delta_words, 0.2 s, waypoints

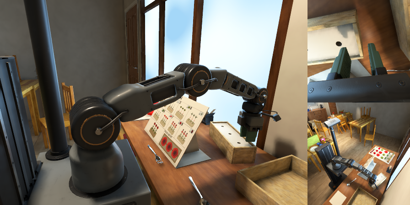R 410 363 705, 0 100 0, 4 0 -100, 36. Base. Camera 500, 0 28 96, 100 0 0

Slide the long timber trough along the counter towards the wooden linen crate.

R left 2 down 12 B500500500
